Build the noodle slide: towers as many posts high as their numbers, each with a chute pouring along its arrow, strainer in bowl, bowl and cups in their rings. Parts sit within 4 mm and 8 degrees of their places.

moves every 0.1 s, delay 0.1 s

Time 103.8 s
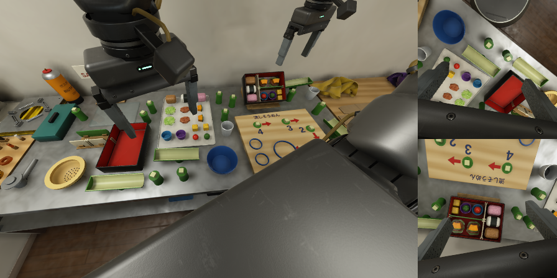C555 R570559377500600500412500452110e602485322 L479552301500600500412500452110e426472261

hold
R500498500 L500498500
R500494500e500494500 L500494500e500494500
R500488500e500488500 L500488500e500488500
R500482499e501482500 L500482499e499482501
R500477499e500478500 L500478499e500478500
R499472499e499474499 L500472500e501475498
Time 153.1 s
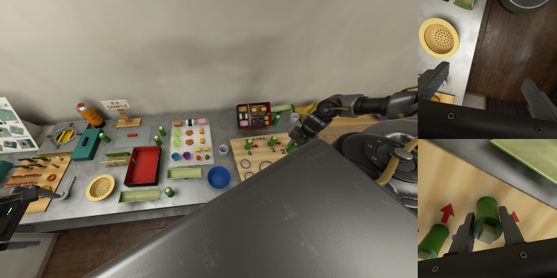C555 R615668355500600500574500433035e639556317 L381619267500600500515500401110e350525221

R500506499
hold
hold
R500501499499500500519
hold
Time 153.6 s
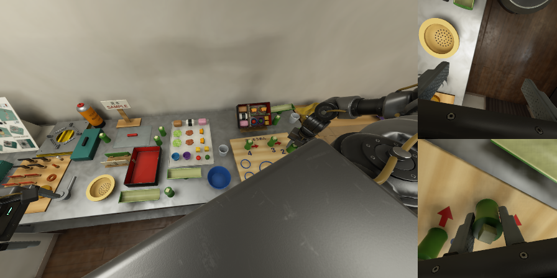C555 R615669355500600500574500433040e638556318 L381619267500600500515500401110e350525221

R500500500
hold
hold
hold
R500489500
R502477502501499500500
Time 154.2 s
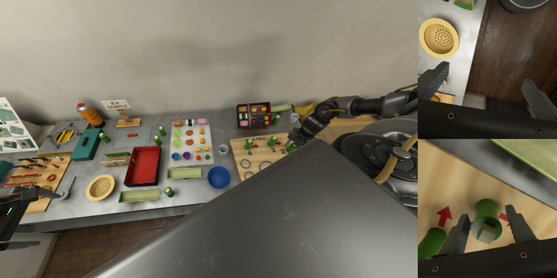C555 R615667354500600499574500433054e638556317 L381619267500600500515500401110e350525221

R506466509
R512463517500498500500
R519469528499498500500
R526479537499497500500
R529492542500497500500
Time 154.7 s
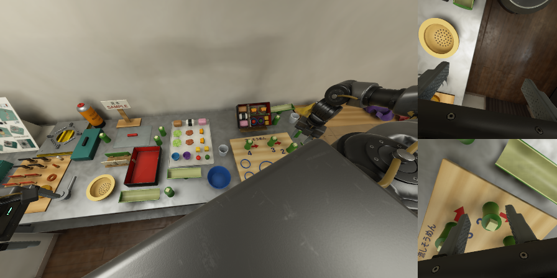C555 R622653364500600500577500436054e640554315 L381619267500600500515500401110e350525221

R530501543
R530506542500498499500
R527509539500498499500
R522509532501498499500
R516508523501498500500
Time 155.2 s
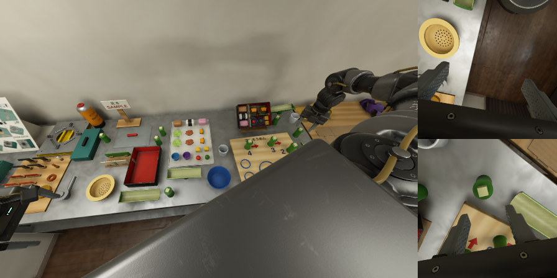C555 R635656383500600500579500438054e630556330 L381619267500600500515500401110e350525221

R509505512
hold
hold
hold
hold
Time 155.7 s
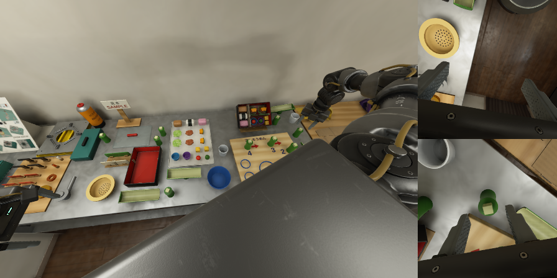C555 R638657386500600500580500439054e628557333 L381619267500600500515500401110e350525221

R499512499
R499525498
R499536497
R500536498
R500531499
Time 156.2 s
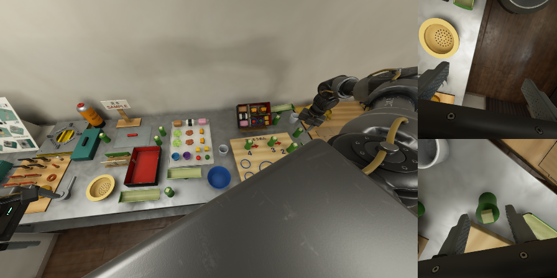C555 R637668385500600500580500439054e625562336 L381619267500600500515500401110e350525221

R500523499
R499512499
hold
R500500500
R500500500500500499470
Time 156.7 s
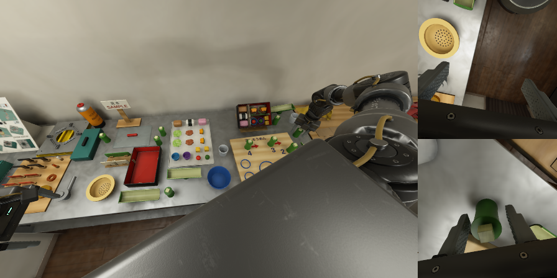C555 R638674385500600500579500439054e623565338 L381619267500600500515500401110e350525221

hold
hold
hold
hold
hold
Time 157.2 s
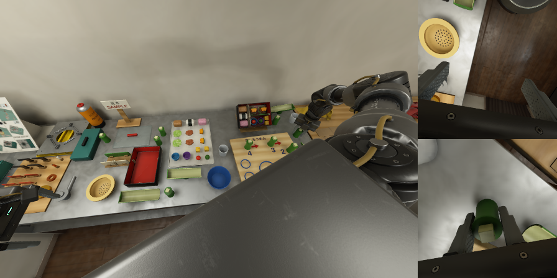C555 R637674385500600500580500439035e622565338 L381619267500600500515500401110e350525221

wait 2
R500489500500503500500
R499477499500506500500
R496466496500511500500
R491462491500516500500
R487461487500519500500
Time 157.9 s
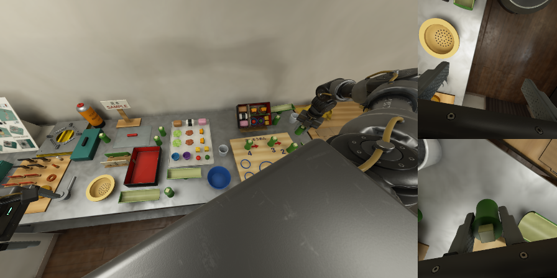C555 R636664384501600500571500429035e628559333 L381619267500600500515500401110e350525221

R484462484500520501500
R482466481499520501500
R479469478499520500500
R476474476499520500500
R474478474500519500500
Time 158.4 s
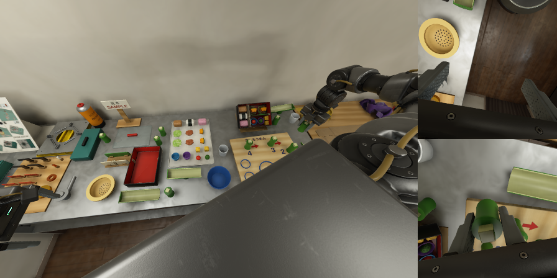C555 R627648375501600500544500410035e637553320 L381619267500600500515500401110e350525221

R472483473500519501500e510500480
R472488472499519501500e508502483
R476494477499516501500e505503489
R483498482499511500500
R490500491499506500500
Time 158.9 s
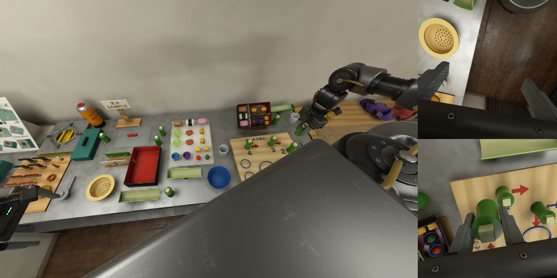C555 R615642363501600500517500401035e641554313 L381619267500600500515500401110e350525221

R496500496
hold
hold
R501505491
R502510482
R503515479
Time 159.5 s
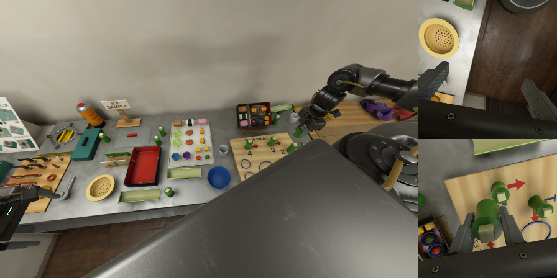C555 R614643360501600499515499401035e642554311 L381619267500600500515500401110e350525221

R503516483
R502517491
R500516496
R500514500
R500512500501500500500
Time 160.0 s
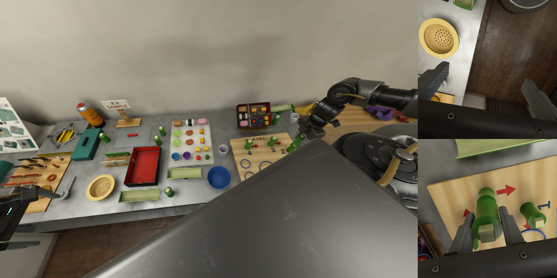C555 R615651355500600499515499401035e642554310 L381619267500600500515500401110e350525221

R500510500
R500509499
R500506500
hold
hold
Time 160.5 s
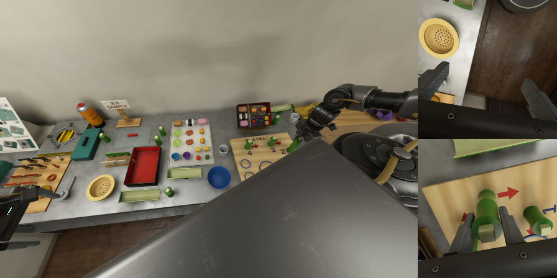C555 R615655355500600500515500401035e642554311 L381619267500600500515500401110e350525221

R500500500
hold
R500500500500500500519
hold
hold
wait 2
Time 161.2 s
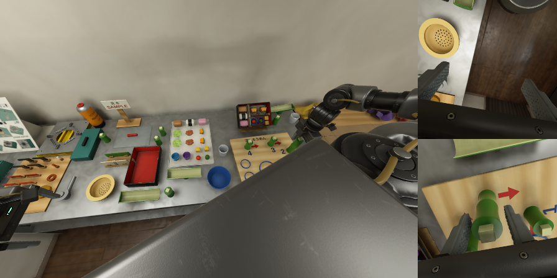C555 R615655355500600500515500401054e642554311 L381619267500600500515500401110e350525221

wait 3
R499487500
R496473500
R486460500
R474457499
R462459499e494491513 Le500499500
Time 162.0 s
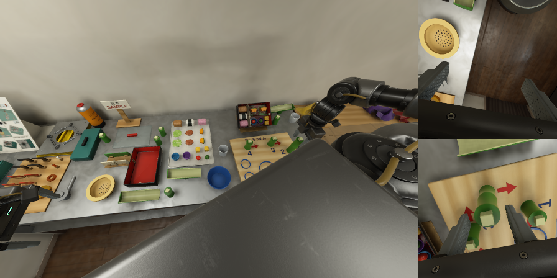C555 R612645355500600500515500401054e642553309 L381619267500600500515500401110e349525221

R456465499e490491521
R462478499e491493521
R474487500e492498515
R483494499e494499511
R486494499e495499510
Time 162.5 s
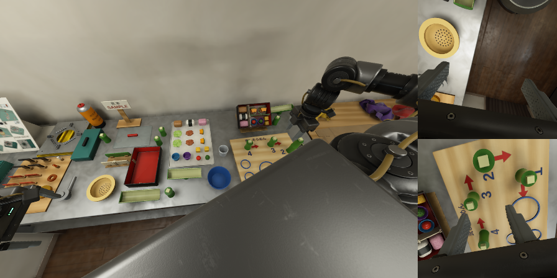C555 R596633354501600500515500401054e639550316 L381620267500600500515500401110e350525221

R486494499e494498509
R485494500e494495510 Le500501500
R484494500e494495510
R486495499e494495510 Le500500499
R488495499e494496508
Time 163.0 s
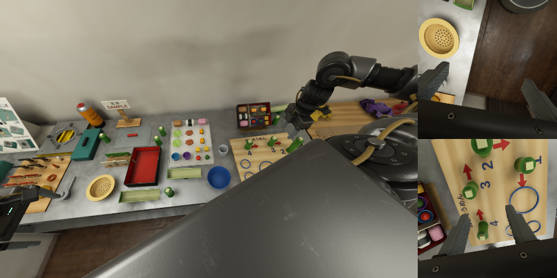C555 R589630354501600500515500401054e636549322 L381619267500600500515500401110e350525221

R491498499e496497507 Le501499501
R491497500500500501500e496497506 Le500499499
R492498499e496497506 Le500502499
R491496500e496496506 Le500501500
R491497500e495496506
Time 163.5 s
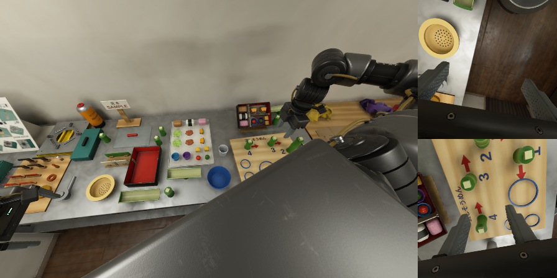C555 R584628354500600500515500401054e634547325 L381619267500600500515500401110e350525221

R492497500e495493506
R492497500e496489506
R491497500e493486508
R490497500e492484509
R490498500e492482508
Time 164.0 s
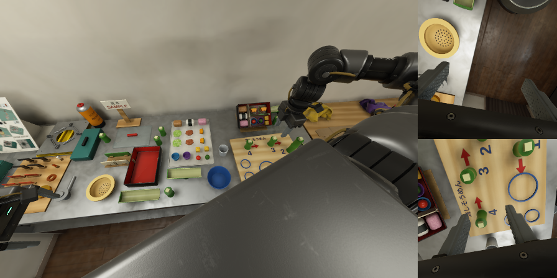C555 R580627354500600500515500401054e631542328 L381619267500600500515500401110e350525221

R491497500e490481508
R481494500
R463490499
R448488499
R440488499
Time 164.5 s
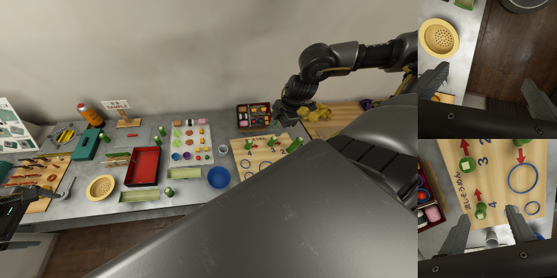C555 R569624354500600500515500401054e616524339 L381619267500600500515500401110e349525221

R440489499
R441490498
R450492498
R461494498
R476497499
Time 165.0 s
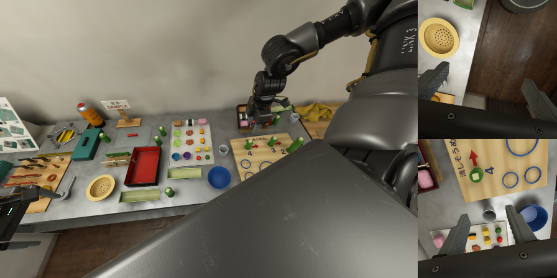C555 R542619353501600500516500401054e589511352 L381619267500600500515500401110e350525221

hold
hold
hold
hold
hold
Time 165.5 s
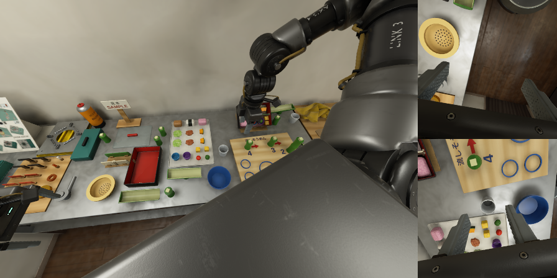C555 R539619353500600500515500401054e586510353 L381619267500600500515500401110e350525221

R500499501
hold
hold
hold
B500500499
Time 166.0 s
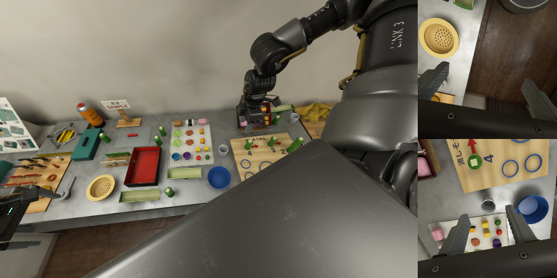C555 R539619354500600500515500401054e587510353 L381619267500600500515500401110e350525221

B501500494
B502500483
B503500470
R502500501 L501500502 B504500458
B505500448
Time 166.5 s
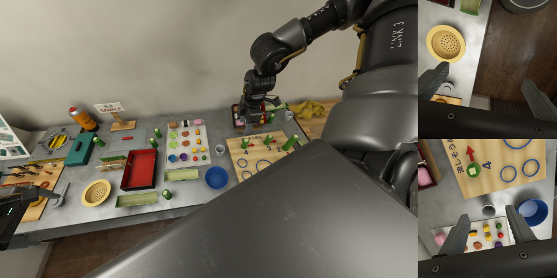C555 R539619354500600500515500401054e587510353 L381619267501600500515500401110e350525222

L502499502 B506500440
B507500431
R501500499500501500500 B508499426
L500500500 B508499420
B508499419
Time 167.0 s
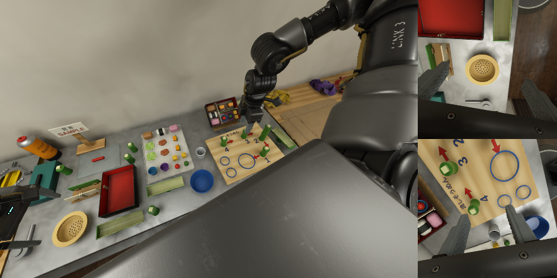C555 R540619353500600500514500401054e584510354 L382619267500600500515500401110e351525217

B508499417
B509499418
B508499420
B508499425
B507499431
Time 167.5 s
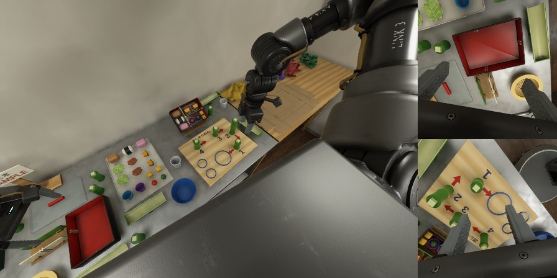C555 R539619353500600500515500401054e587510352 L381619267500600500515499401110e350525221

B506500440
B505500449
R499500499 B504500458
B503500469
L499500498 B502500482
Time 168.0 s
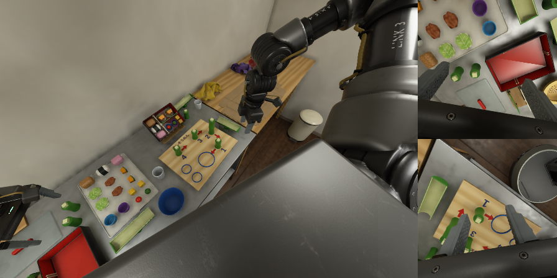C555 R539619353500600500515500401054e586510353 L381619267500600500515499401110e350525220

R499499500
R498499500500499500500
hold
hold
hold
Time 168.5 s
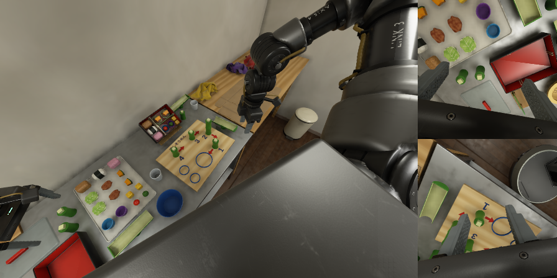C555 R539619354500600500516500401054e587510353 L381619267500600500515500401110e350525221

hold
L489505493500495500460
L476510484500490500460
L462517474500485500460
L455520469500482500460
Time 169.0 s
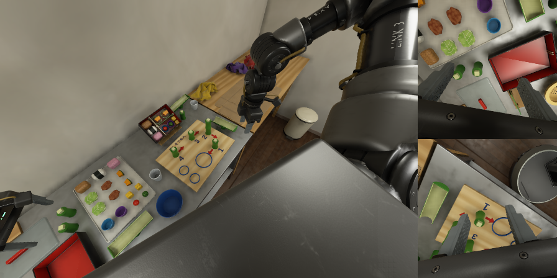C555 R539619354500600500515500401054e587510352 L374622262500600500526500403082e348530212

L451522467500480500472
L450521468500480500500
L451521468500480501500
L451521468500480501500
L450521467500479501500
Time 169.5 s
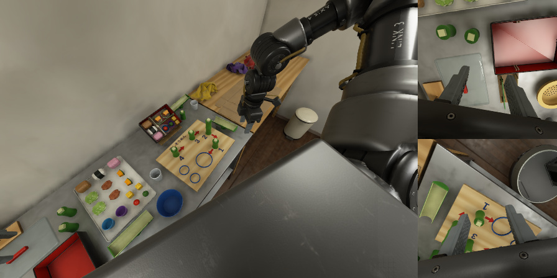C555 R539619354500600500515500401054e587510353 L350633246501600500556500417054e348543190

L450521467500479501500
L450522468500480501500e505518480
L450522468500480501500e503515486
L450521469500480501500e501511493
L450520469500480501500e500506500
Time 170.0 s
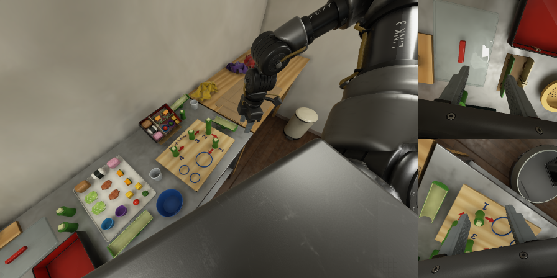C555 R539618354500600500515500401054e587510353 L326643231501600500580499441054e350550181

L450521469500480501500e498506506
L449521469500479501500e495508512
L449521469500479501500
L452519471500481501500
L460516476500485501500
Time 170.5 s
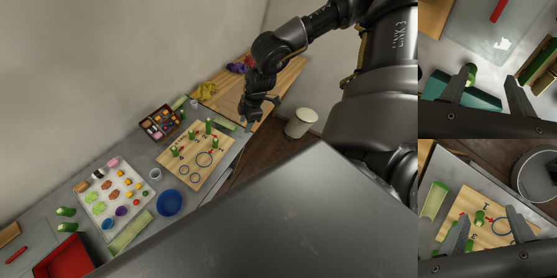C555 R539618354500600500515500401054e587510352 L303653215501600500596499471054e349553188

L470512483500488501500
L483507492
hold
L499500501500500501500
hold
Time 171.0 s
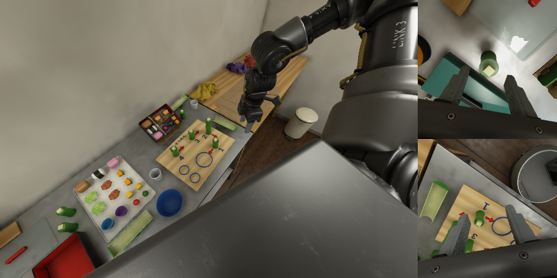C555 R539618354500600500515500401054e587510352 L294656210500600500598500481054e347556194

hold
hold
hold
hold
L501500501
hold
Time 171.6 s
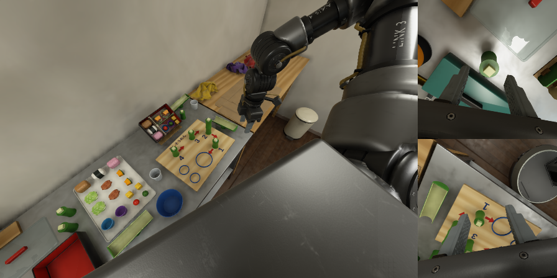C555 R539618354500600500515500401054e587510352 L294656211500600500598500481054e347556194

hold
hold
L501512498
L501524496
L502535496
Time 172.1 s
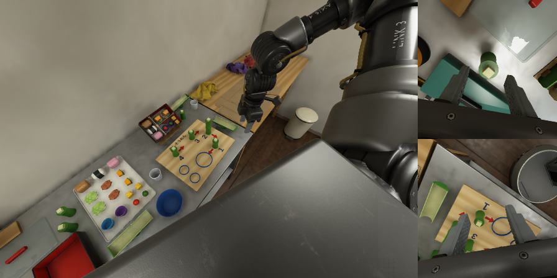C555 R539618354500600500515500401054e587510352 L295662210500600500598500481054e347559195

L501537498
L501533499500500500500
L500523499
L500512500
hold
